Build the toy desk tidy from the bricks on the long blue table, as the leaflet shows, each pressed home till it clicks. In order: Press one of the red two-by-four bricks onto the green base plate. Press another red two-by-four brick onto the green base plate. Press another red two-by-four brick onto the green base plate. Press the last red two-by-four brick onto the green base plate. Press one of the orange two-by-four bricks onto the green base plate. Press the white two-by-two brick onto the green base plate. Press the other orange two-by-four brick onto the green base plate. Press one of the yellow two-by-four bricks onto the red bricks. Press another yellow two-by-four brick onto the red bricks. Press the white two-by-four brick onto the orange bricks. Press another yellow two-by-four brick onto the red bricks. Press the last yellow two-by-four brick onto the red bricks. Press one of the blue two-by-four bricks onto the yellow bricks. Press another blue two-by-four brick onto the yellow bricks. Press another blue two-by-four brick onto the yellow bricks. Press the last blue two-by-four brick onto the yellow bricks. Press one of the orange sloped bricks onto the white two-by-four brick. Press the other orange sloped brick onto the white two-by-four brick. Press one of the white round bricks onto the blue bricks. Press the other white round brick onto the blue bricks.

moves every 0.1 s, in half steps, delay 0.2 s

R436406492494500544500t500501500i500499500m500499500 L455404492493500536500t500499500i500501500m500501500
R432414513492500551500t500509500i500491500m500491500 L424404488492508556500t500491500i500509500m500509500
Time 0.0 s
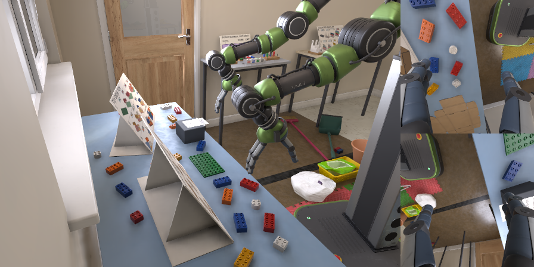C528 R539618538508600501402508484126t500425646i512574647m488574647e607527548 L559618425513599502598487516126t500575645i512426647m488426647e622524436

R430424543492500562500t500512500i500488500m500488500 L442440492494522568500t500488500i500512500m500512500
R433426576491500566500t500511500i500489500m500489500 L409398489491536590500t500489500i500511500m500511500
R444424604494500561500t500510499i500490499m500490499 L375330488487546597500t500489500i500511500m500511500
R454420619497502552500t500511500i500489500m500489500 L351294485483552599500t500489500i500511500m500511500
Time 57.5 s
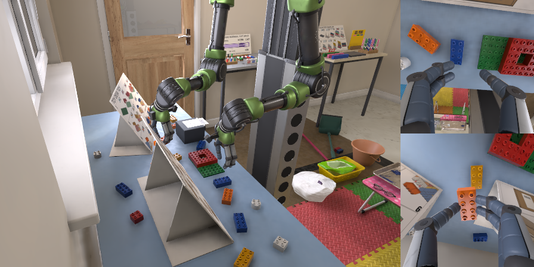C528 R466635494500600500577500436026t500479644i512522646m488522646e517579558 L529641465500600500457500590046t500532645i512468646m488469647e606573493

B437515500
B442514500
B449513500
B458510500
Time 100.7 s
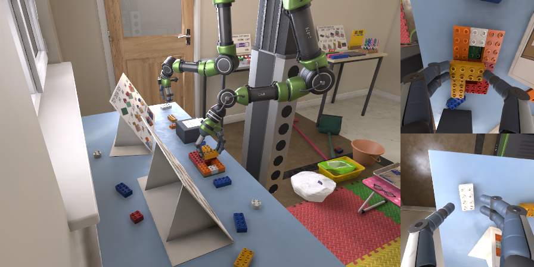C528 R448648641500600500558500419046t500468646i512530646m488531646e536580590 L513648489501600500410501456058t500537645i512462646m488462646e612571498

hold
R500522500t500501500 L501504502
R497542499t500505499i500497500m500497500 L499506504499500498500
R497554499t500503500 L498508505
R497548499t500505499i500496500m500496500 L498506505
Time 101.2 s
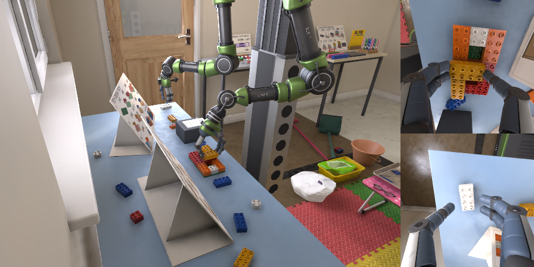C528 R448648641500600500558500419046t500468646i512530646m488531646e535580590 L513648489501600500410501456058t500537645i512462646m488462646e611571498

R500532500t500511497i500491498m500491498 L499506503
Rt500504500i500496500m500496500 L501510502
Rt500503501i500496501m500496501 L502516499
Rt500498501i500501501m500501501 L502520499
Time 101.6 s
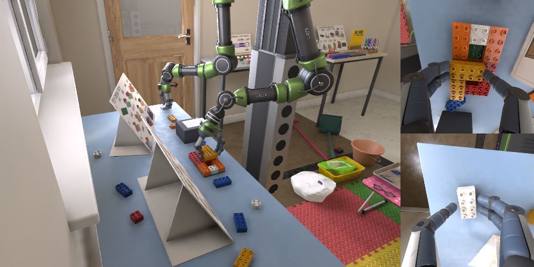C528 R448657641500600500558500419035t500474644i512526646m488526646e534580591 L512650490502600499410502456058t500537645i512462646m488462646e610571497

Rt500508498i500494499m500494499 L502528499
Rt500516494i500487496m500487496 L502534499502500499500
Rt500520492i500484495m500484495 L504532499
Rt500517493m500485495
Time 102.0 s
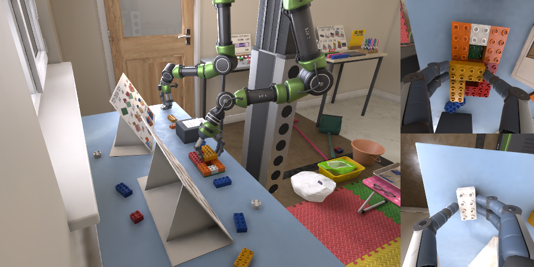C528 R448657641500600500558500419030t500477645i512523646m488524646e534580591 L512651490502600499410501456057t500536644i512462646m488462646e610571497

Rt500519493i500483494m500483494
hold
hold
hold
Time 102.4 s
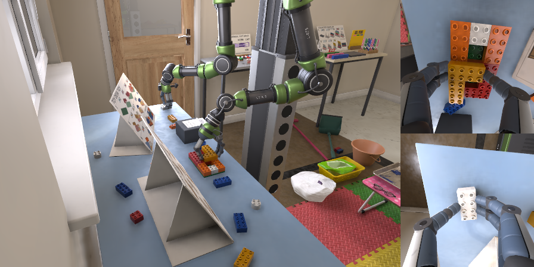C528 R448657641500600500558500419026t500479644i512522646m488522646e534580591 L512652490501600500410501457057t500535644i512461646m488461646e609572497

hold
R497500497
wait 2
R499498496
hold
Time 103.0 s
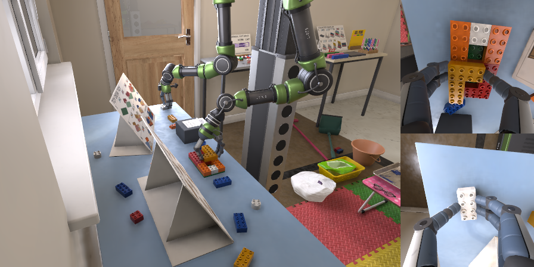C528 R448657641500600500558500419026t500479644i512522646m488522646e533580591 L512652490501600500410501457057t500535644i512461646m488461646e610572497

hold
hold
R499488498 L504508499t500489498i500511499m500510499
R500474494 L504496499t500499500i500501500m500501500
R508464468500512494500 L504492499t500501500i500498500m500498500
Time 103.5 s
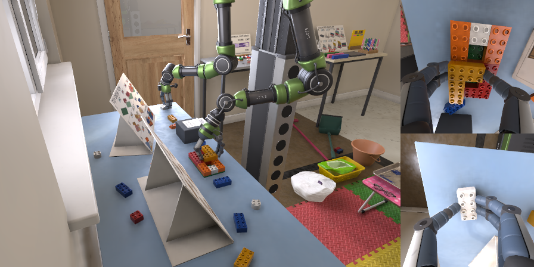C528 R448657641500600500558500419026t500479644i512522646m488522646e534580591 L512652490501600500410501457057t500536644i512461646m488461646e610572497

R518458437502526487500 L502488499t500502500i500497500m500497500
R535452404504540482500 L502472499t500503500i500496500m500496500
R545444383508548480500 L502454499500496500500t500499500i500499500m500499500
R554440374512550485500 L506452487498476501500t500508501i500494500m500494500
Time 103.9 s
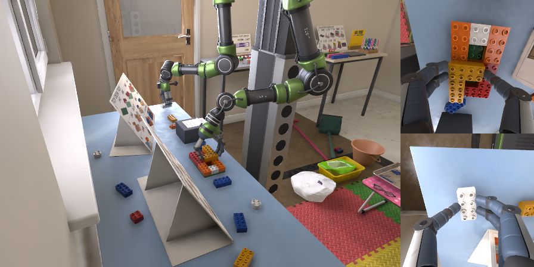C528 R449651634504600500551498414026t500479644i512522646m488522646e536580591 L512651490502600500410502456063t500538644i512459646m488458646e610572497

R557440371514550491500 L507460472498450501500t500508501i500496500m500496500
R561444369511546502500 L514476453498422501500t500508501i500496500m500496501
R565450368506542513500 L519484439498404501500
R570458366495540527500 L525492432498394501500
